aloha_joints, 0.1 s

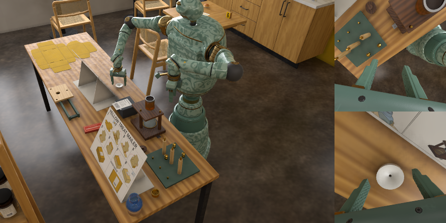R joints 69 73 -104 102 -126 62 -24, 356 -418 33, 0 0 -100, 69 -72 0, 84. L joints 124 55 -110 121 137 -103 38, 399 244 340, 0 1 -100, -82 -57 0, 49. Torso joints 361. Base. Camera 1222 1173 1292, -49 -58 -65, -78 62 4
[2.164, 0.967, -1.926, 2.104, 2.393, -1.798, 0.668, 0.45, 1.200, 1.272, -1.817, 1.783, -2.198, 1.088, -0.421, 0.76, 0.361, 0.000, 0.000, 0.000]

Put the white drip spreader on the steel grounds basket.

[2.164, 0.967, -1.926, 2.105, 2.393, -1.798, 0.669, 0.45, 1.172, 1.255, -1.819, 1.755, -2.198, 1.052, -0.407, 0.76, 0.361, 0.000, 0.000, 0.000]
